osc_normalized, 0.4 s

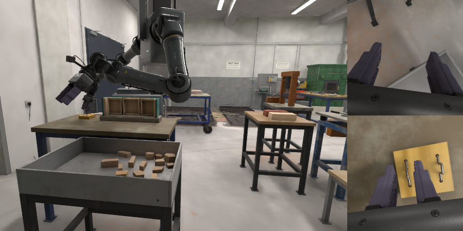R 455 -719 880, 41 -24 -88, -50 -86 0, 28. L 493 305 1057, 67 25 -70, 35 -94 0, 68. Base. Camera 392 1158 1141, -38 -91 -18, -92 39 1

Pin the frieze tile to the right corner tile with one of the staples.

[0.000, 0.001, -0.032, 0.000, 0.000, 0.000, 0.40, -0.001, 0.000, -0.003, 0.000, 0.000, 0.000, -0.45, 0.000, 0.000, 0.000]
